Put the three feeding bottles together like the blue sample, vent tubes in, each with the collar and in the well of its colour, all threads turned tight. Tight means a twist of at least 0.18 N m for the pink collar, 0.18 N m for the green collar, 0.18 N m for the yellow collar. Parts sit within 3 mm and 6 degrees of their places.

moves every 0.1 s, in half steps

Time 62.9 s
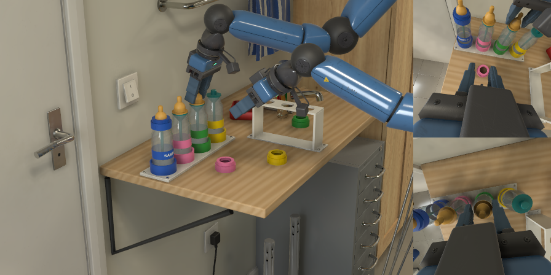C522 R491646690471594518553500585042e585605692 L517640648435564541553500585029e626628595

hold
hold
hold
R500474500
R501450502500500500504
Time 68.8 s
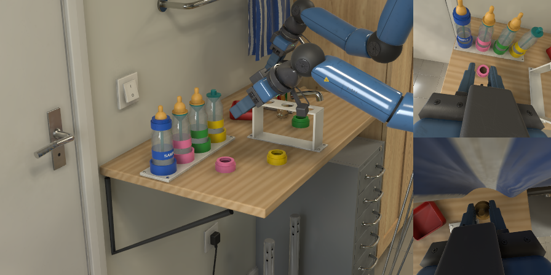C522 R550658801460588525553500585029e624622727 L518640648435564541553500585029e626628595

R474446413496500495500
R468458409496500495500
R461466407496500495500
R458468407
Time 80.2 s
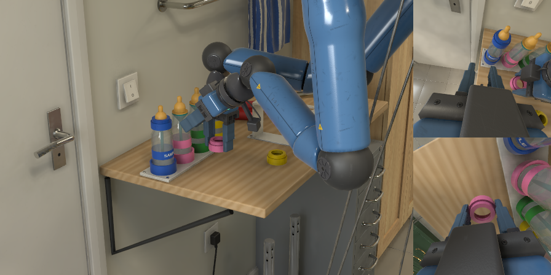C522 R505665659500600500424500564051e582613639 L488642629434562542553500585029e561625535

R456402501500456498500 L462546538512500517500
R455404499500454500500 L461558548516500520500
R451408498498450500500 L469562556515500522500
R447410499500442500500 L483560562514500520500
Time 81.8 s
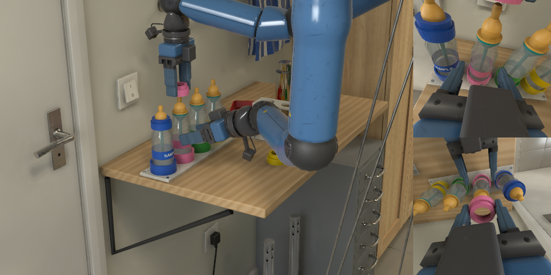C522 R482635671500600500449500414051e558586649 L488663668421538549553500585068e550628562

L502498500
hold
hold
L502498500500500502500
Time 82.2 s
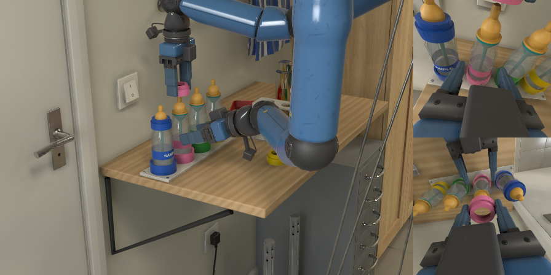C522 R482635671500600500449500414051e558586649 L488663668421538549553500585068e550628562

hold
hold
hold
R501516502 L485506509
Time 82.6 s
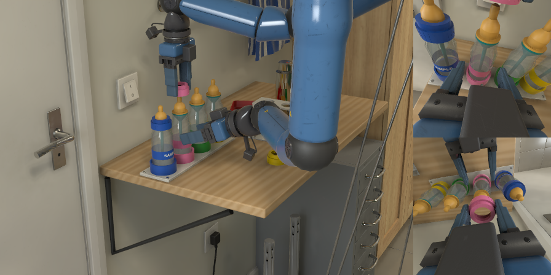C522 R482635671500600500449500414051e558586649 L488663668421537549553500585068e550628562

R501534502 L471514516
R500542500 L468516521
R498540500 L468514519
R500536500 L476510515
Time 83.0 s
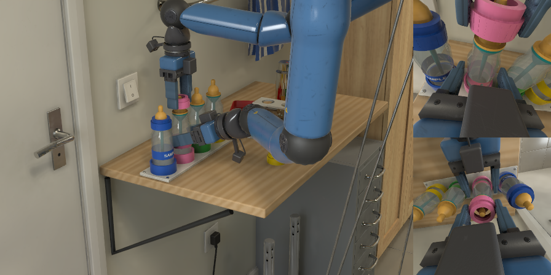C522 R482644672500600500449500414051e558587649 L481666672421537549553500585068e548627567

R500532500 L481508510
R502528500 L490504506
R500520500 L500500500500500498482
R500512498 L502500500
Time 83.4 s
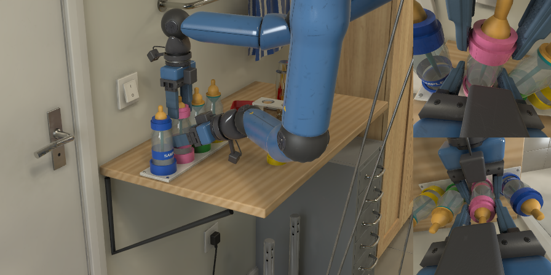C522 R482650672500600500449500414051e558587649 L479667673421537549553500585068e547627570

L500500500
hold
hold
hold
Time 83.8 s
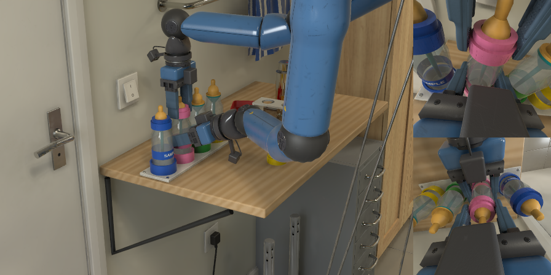C522 R482650671500600500449500414051e558586649 L479667673421538549553500585055e547627570

R500502500500498500500 L500500502
hold
L500500502500502500495
hold
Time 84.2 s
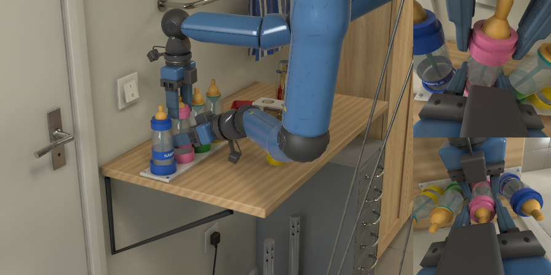C522 R482650671500600500449500414051e558587649 L479667673422538549553500585054e547627570

hold
R500502500500546500500
R500502500500592500500
R500502500500608500500
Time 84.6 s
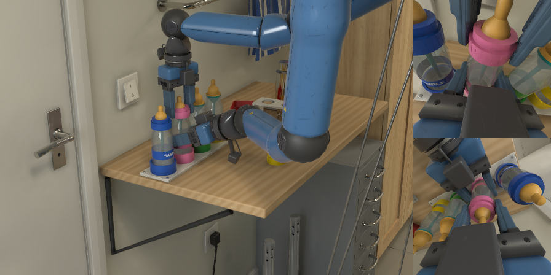C522 R482650671500600500417500444051e558587649 L479667673422538550553500585054e547627570

R500502500500610500500
R500502500500610500500
R500502500500610500500
R500502500500610500500
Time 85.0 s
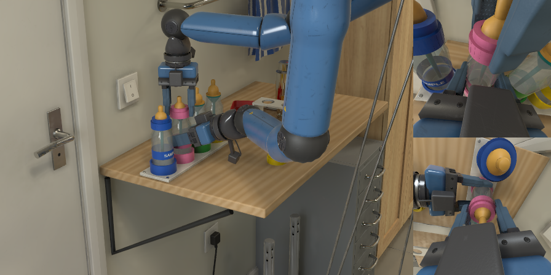C522 R482650671500600500403500523051e558586649 L479667673422537550553500585054e547627569

R500502500500610500500
R500502500500608500500
R502502500500608500500
R502502500500610500500
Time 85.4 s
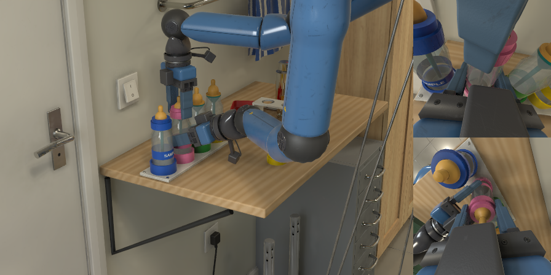C522 R482650672500600500451500587051e558587649 L479667673422537550553500585054e547627569

R500502500500610500500
R500500500500608500500
R502500500500608500500
R502500500500608500500
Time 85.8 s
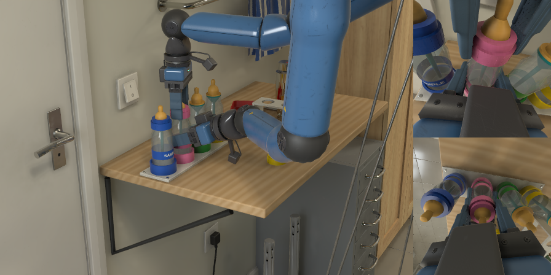C522 R482650672500600500531500595051e558587649 L479667673422537550553500585054e547627569

R500500500500608500500
R500500500500608500500
R500500500500608500500
R500500500500608500500
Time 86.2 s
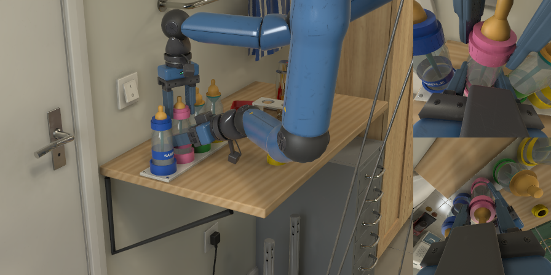C522 R482650672500600500591500541051e558587649 L479667673422537550553500585054e547627569

R500500500500608500500
R502500499500608500500
R500498498500610500500
R500498500500610500500
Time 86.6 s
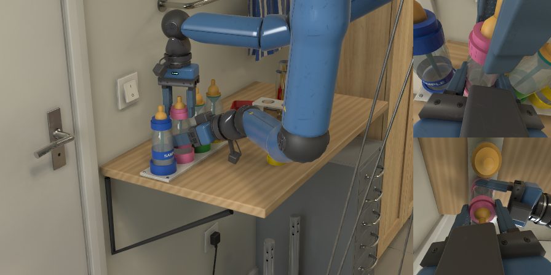C522 R482650672500600500592500460051e558587648 L479667673422537550553500585054e547627569

R500498500500608500500
R500498500500608500500
R500498500500608500500
R500498500500608500500
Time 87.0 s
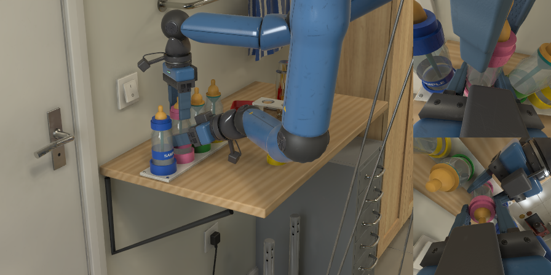C522 R482650672500600500533500406051e558587649 L479667673422538550553500585054e547627569

R500498500500600500500
R500498500500562500500
R500498500500522500500
hold
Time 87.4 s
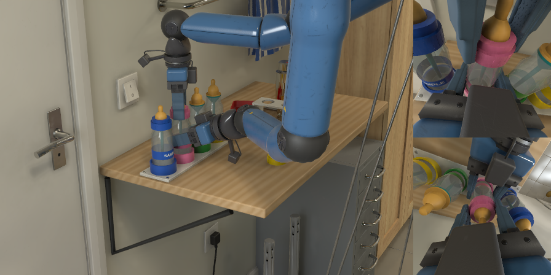C522 R482651672500600500495500400051e558586649 L479667673422538550553500585054e547627569

hold
R500498498500500500511
hold
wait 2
R502500500500492500500
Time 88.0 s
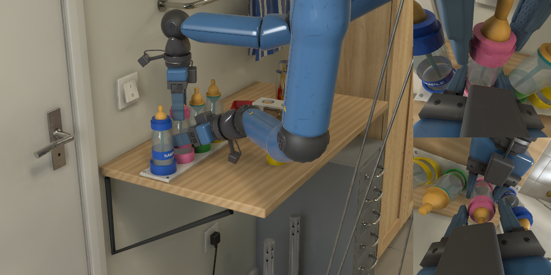C522 R482650671500600500495500400062e558587648 L479667673422538549553500585054e547627570

R501500502500454500500
R501500502500414500500
R500500502500398500500
R500500500500394500500
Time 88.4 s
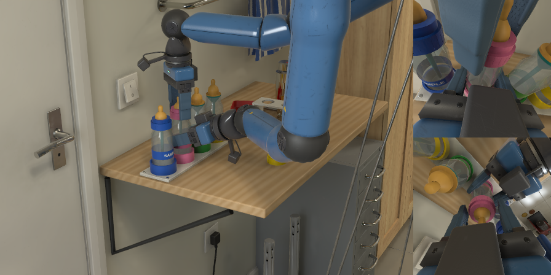C522 R482650671500600500548500412062e558587648 L479667673422538549553500585054e547627570

R500500500500394500500
R500500500500394500500
R500500500500394500500
R502500500500394500500
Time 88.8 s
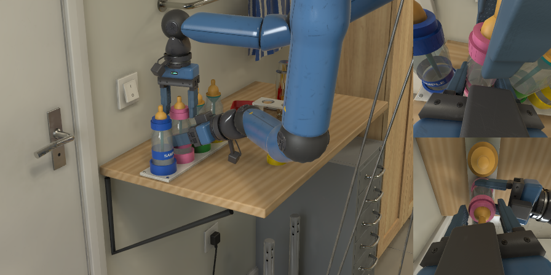C522 R482650671500600500597500474062e558587648 L479667673422538550553500585054e547627570

R502500500500394500500
R500500500500394500500
R500500500500394498500
R500500502500394498500
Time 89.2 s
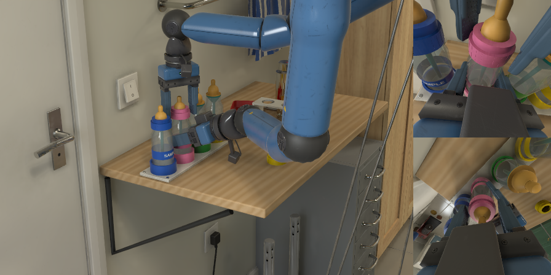C522 R482650671500600500585500552062e558587648 L479667673422538549553500585054e547627570

R500500502500394500500
R500498500500394500500
R500500500500394500500
R500500500500394500500
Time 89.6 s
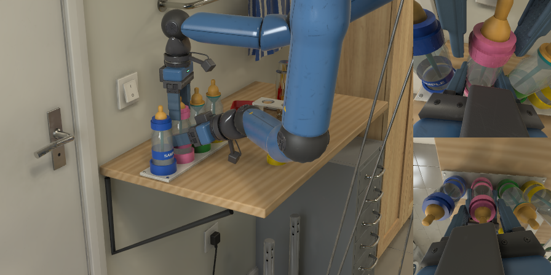C522 R482650671500600500521500598062e558587648 L479667673422538549553500585054e547627570

R502500500500394500500
R502500500500394500485
R500500500500392500500
R500500500500400500500
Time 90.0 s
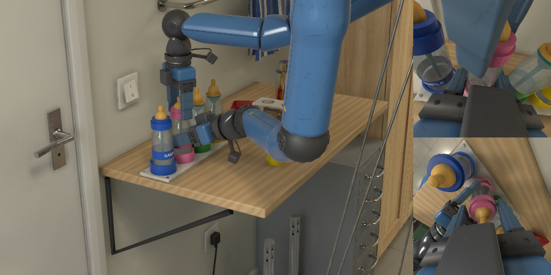C522 R482650671500600500443500582062e559587648 L479667673422538549553500585054e547627570

R500500502500440500500
R500500502500480500500
hold
R500498500500508500500
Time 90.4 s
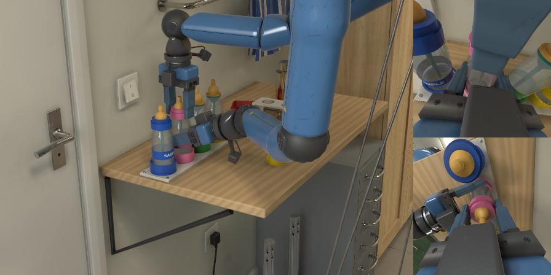C522 R482650672500600500423500563051e558587649 L479667673422538549553500585054e547627569

R500498500500546500500
R500498500500584500495
R500498500500602500500
R500498500500606500500
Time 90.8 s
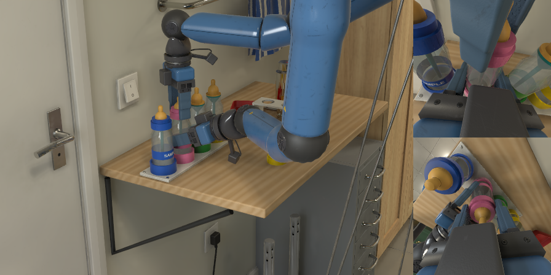C522 R482650672500600500466500594051e558587649 L479667673422538550553500585054e547627569

R500498500500606500500
R500498500500606500500
R502498500500606500500
R502498500500606500500
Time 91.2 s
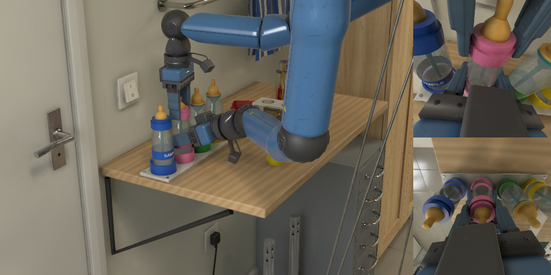C522 R482650672500600500545500589051e558587649 L479667673422537550553500585054e547627569

R500498500500606500500
R500498498500606500500
R500498498500606500500
R500498500500606500500
